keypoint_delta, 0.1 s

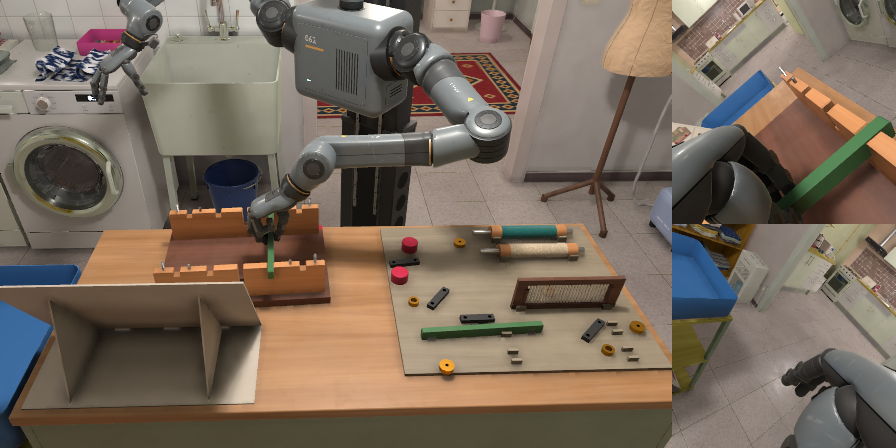R -590 615 1423, 0 100 0, -88 0 -47, 96, tips 17 -13 122, 29 106 123, 6 107 125, -18 107 121. L -141 744 958, -1 100 -2, 100 1 4, 8, tips 17 -32 124, 24 -57 124, 6 -56 125, -14 -43 56. Base. Camera 839, 1 60 80, 100 -1 0

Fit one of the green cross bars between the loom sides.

R500500500 L501502500504500499495500499t500500500i500498500m500498500r500500500 B500500500
